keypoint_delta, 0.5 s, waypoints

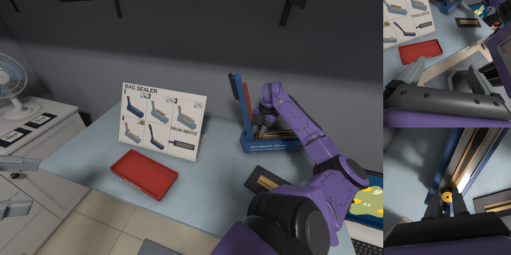R 314 514 565, 0 100 0, 64 0 -77, 24. L -315 285 165, 69 62 38, 50 -3 -87, 94. Base. Camera 1452, 0 65 76, 100 0 0

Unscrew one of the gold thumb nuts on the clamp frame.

R501501499512499523489499478 L500500501 B500500500
